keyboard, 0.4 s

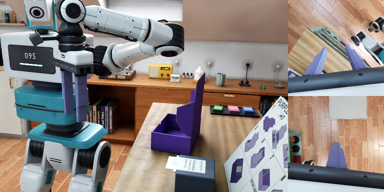R -626 322 845, -11 94 -32, -94 0 34, 0. L -175 258 715, 0 100 0, -64 0 77, 60. Base. Camera 1350, 1 28 96, 100 -2 0

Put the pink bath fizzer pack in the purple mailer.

B -87 -2 2.5
